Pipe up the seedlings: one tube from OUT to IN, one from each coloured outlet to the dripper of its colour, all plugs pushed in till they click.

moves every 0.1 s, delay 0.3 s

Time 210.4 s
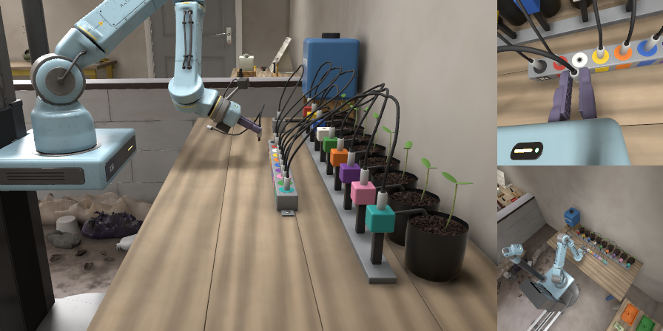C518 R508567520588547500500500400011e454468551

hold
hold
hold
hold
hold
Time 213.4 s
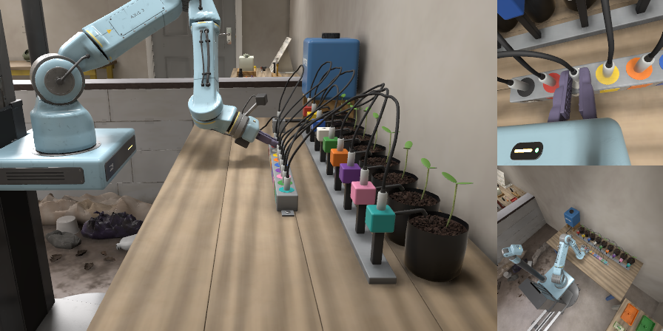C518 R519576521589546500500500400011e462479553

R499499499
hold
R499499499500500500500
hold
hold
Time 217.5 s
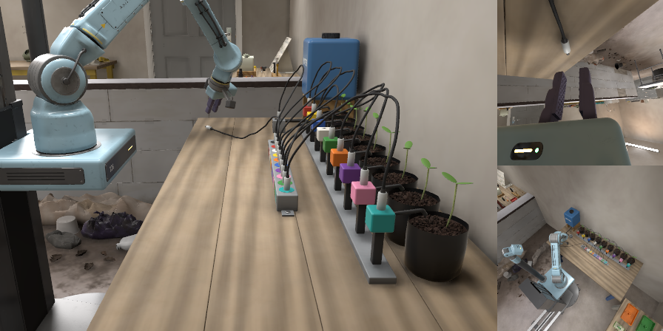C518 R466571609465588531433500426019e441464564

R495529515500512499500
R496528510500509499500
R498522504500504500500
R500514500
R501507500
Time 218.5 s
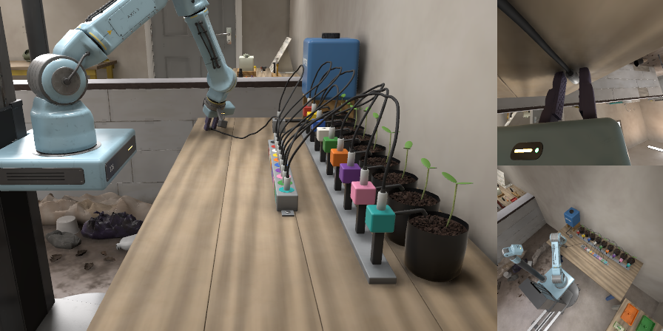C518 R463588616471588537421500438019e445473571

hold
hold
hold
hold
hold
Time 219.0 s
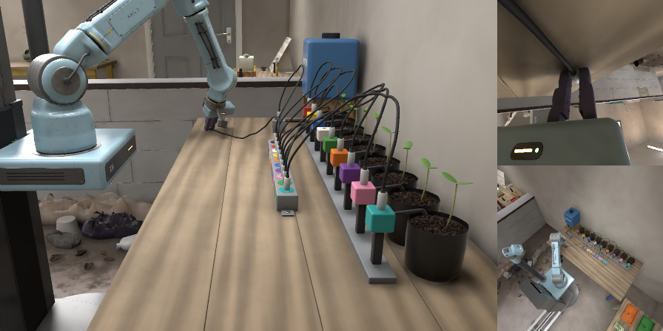C518 R463588616471588537421500438011e445473571

R500485500499500499500
R501468500497498497500e476478501
R506456497493495494500e466472503
R514453493489492491500e465474503
R526457487488490490500e474482501
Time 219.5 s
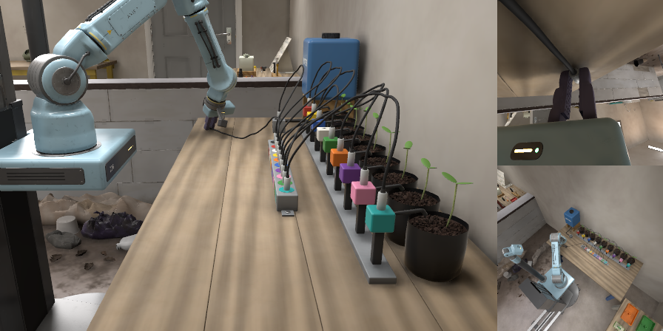C518 R463583616472589536421500438011e441468570

R537464481488490489500
R546471477488490488500
R548473476488490487500
R549475476488490487500
R549476476489490487500e502503502
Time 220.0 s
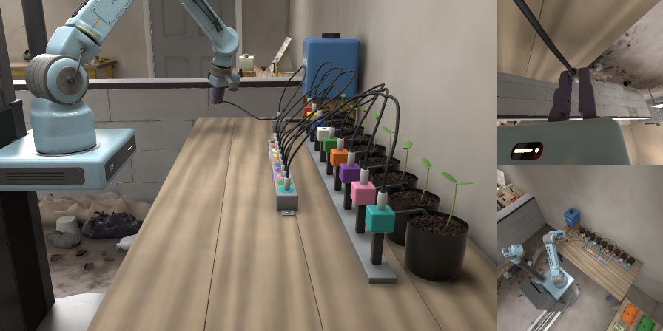C518 R476561609485598515432500427011e430460570

R550476474490490486500e503504502
R547476476491490486500
R548476475491490485500
R548477472491490485500
R543481466492490485500
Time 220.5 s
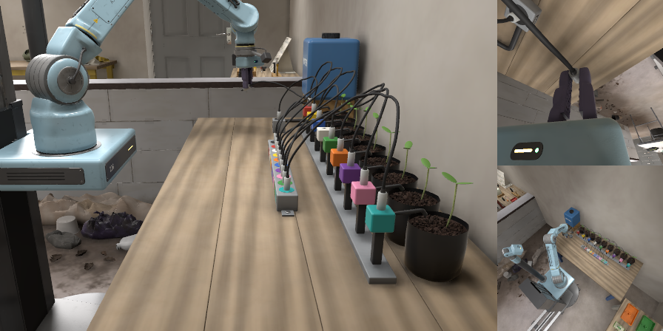C518 R502547596508600495446500416011e432461570

R538485459493490484500
R529491452494491484500e498490488
R519497448494491484500
R511503445494490484500
R506507444495490484500
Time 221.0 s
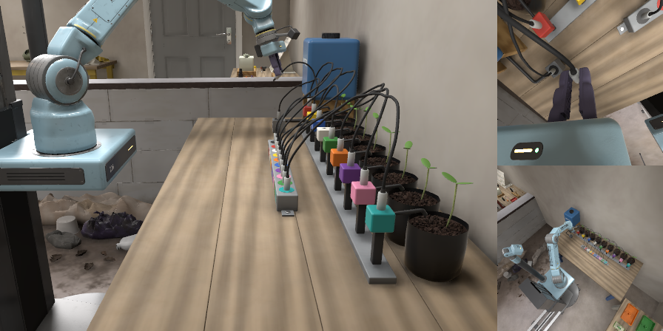C518 R526537578538591485463500407011e434459565

R503509445496491485500
R503509445497491485500
R503508445497490484500
R504508446498491484500e515501480
R505512449498491484500e524506477
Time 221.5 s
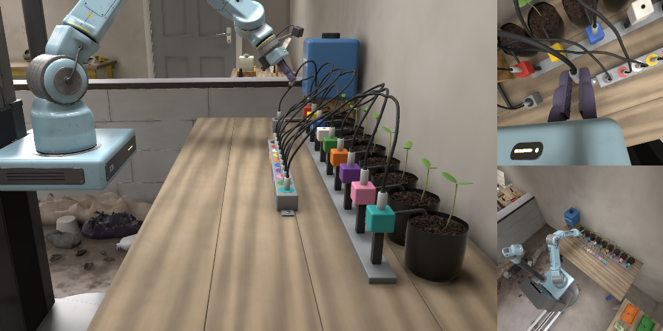C518 R531539548565575486479500402011e433453556

R507516452499491485500e531513477
R508521462499492487500e534519480
R509522472500494490500e532522484
R507514486500497494500
R503505495
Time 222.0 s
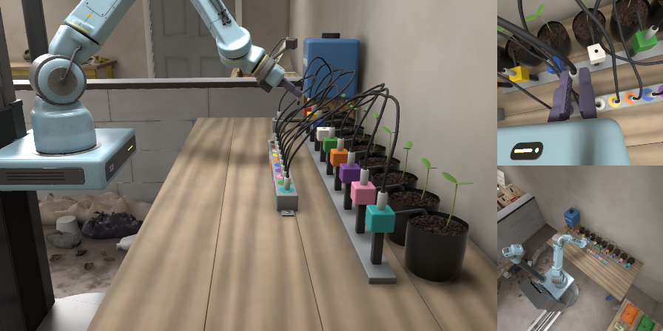C518 R534546521585553496496500400011e446458545

hold
hold
hold
hold
hold
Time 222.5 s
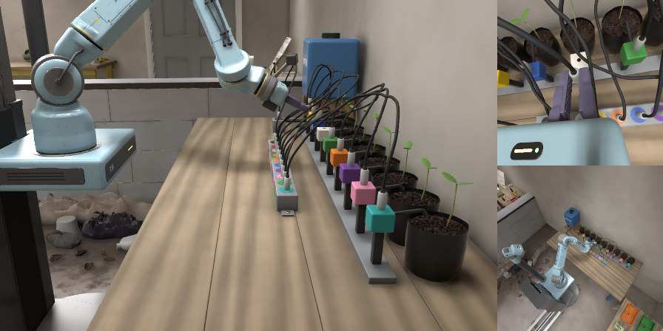C518 R536551515588547500500500400011e451462543

hold
hold
R513502500500500498500
R526504499500500497500
R529509499500500497500
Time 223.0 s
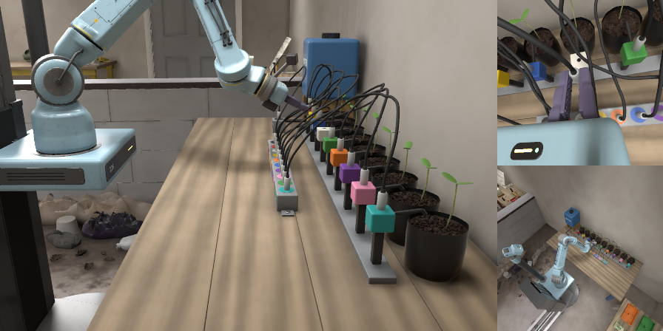C518 R536551516588547500500500400011e451462543

R523511499500500497500
R513511500
R504508500
R500507500
R500508500
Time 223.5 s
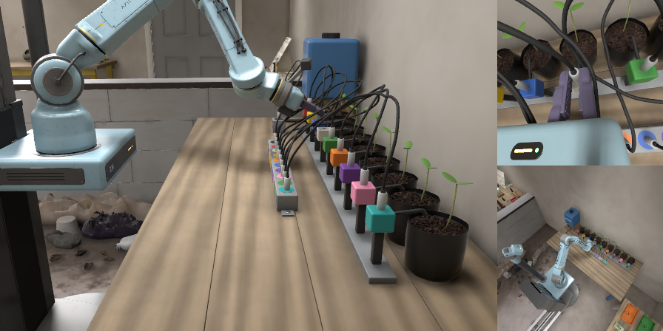C518 R548555515590543500499500400011e459471544

R500509500
R500511499
R500511499499500500500
R500512499
R500509498
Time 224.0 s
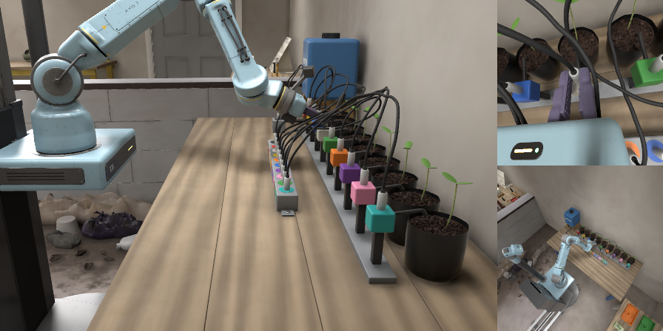C518 R548558516591542500500501400011e461474544

R500509498
hold
hold
R500504499
R499499499
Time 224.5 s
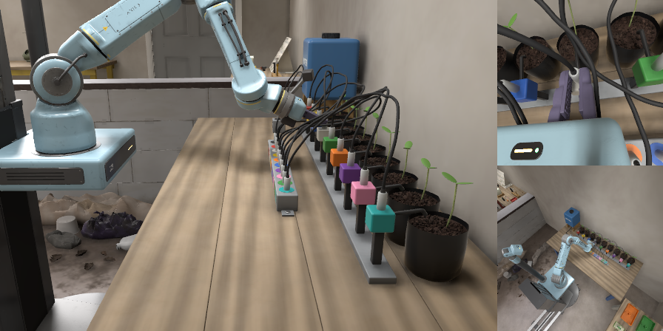C518 R548560516591541500500500400011e462475544

R499498499
hold
hold
R500500500
hold
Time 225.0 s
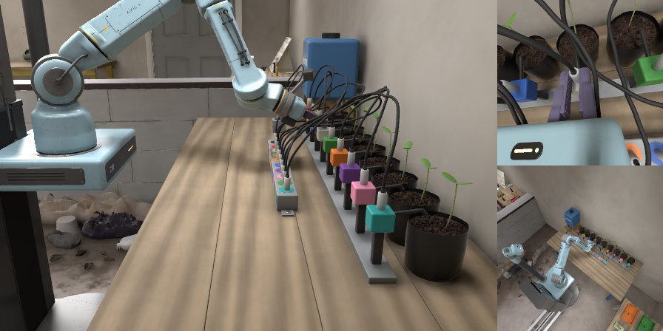C518 R548560516591542500500500400011e461474545

hold
hold
R500500500500500500515
R500500500500500500508
hold
hold
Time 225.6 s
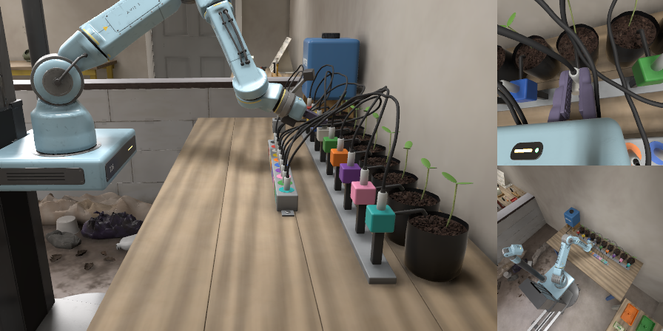C518 R548560516591542500500500400011e461474545

R495497499
R484488498
R472479497500500502500
R463470499500500505500
R460465500500500508500
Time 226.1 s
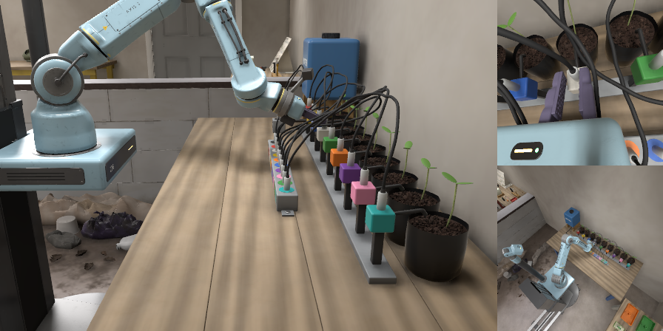C518 R545558515591542500500500400019e459472545

R460462501500500510500
R460460501500500511540
R461460501500500511540
R463462501500500511540
R468467501500500509540
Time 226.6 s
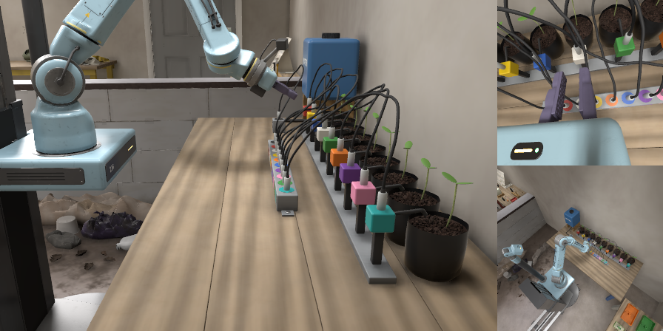C518 R524539515584554500500500400020e436449539

R472472501501500508529
R478477500500501507500
R487485499500501504500
R494494501500500502500
R498497501
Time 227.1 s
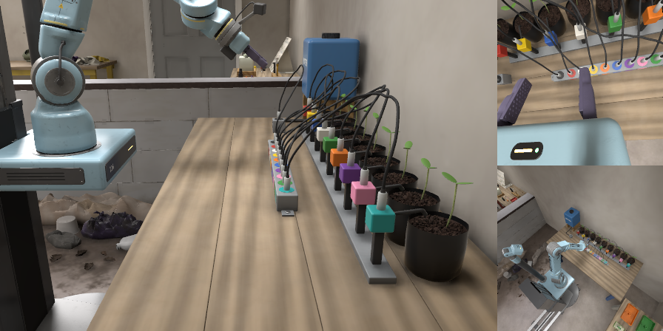C518 R508522515574567500500500400072e409435524

R497496500500500501500
R497497500
R497499499500500501500
R497499501500500502500e496500489
R497498500e495499486
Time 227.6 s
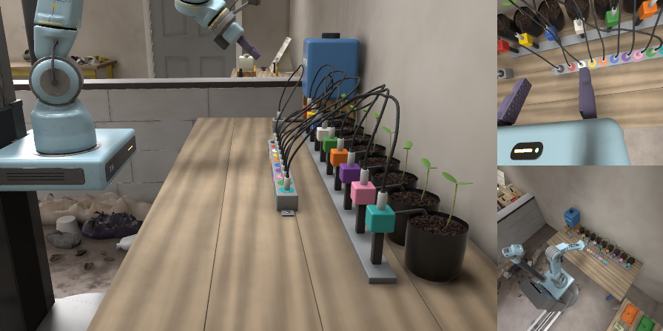C518 R506520515573569500500500400072e405434520

R497495499e494499487
R496494500e493498490
R497495500e494499492
R497497500e496499493
R497497500e496500493
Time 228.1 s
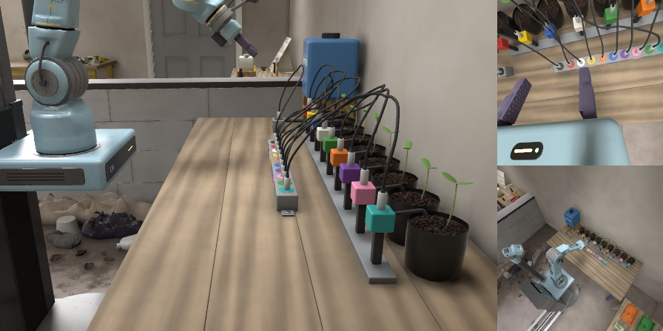C518 R504518515572570500500500400072e403433516

R497497501500500501500
R497496501
R497497501
hold
hold
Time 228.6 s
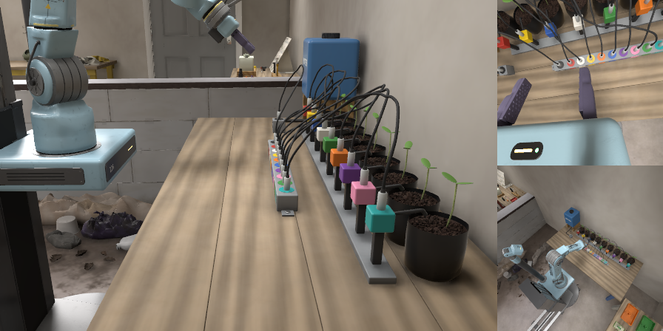C518 R502516516571570499500499400072e400433512

hold
hold
hold
hold
hold
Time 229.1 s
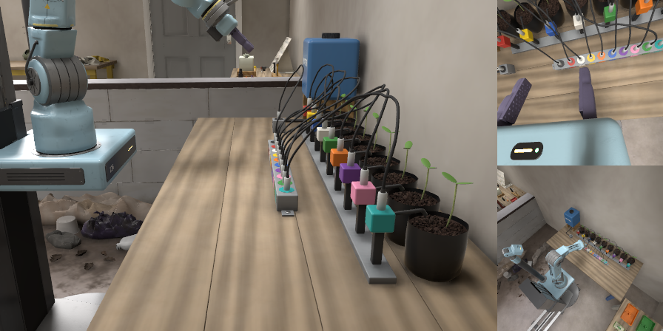C518 R502516516571570499500500400072e399433511

hold
hold
hold
hold
hold
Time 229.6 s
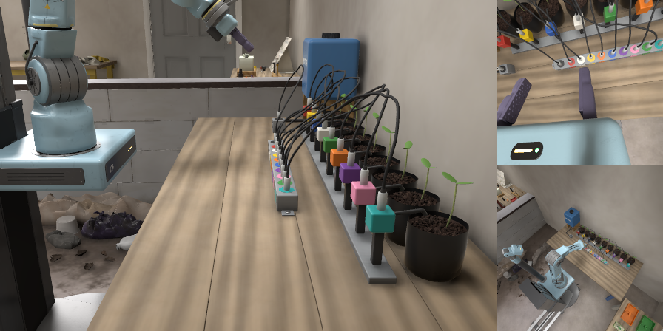C518 R502516516571570499500500400072e399433511

done
